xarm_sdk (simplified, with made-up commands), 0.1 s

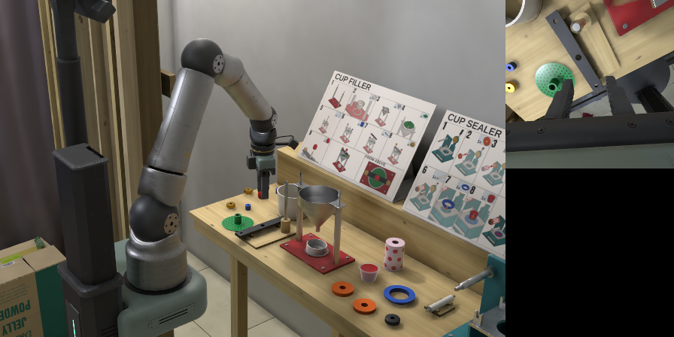R 481 160 151, 0 0 -100, -42 -91 0, 42. Camera -679 -1346 1075, 55 73 -41, 80 -60 0
arm.set_servo_cartesian([480.9, 160.0, 151.1, 179.7, -0.1, -25.1])
arm.set_gripper_position(321)

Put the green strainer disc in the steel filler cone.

arm.set_servo_cartesian([475.7, 204.9, 128.1, 180.2, -0.2, -21.1])
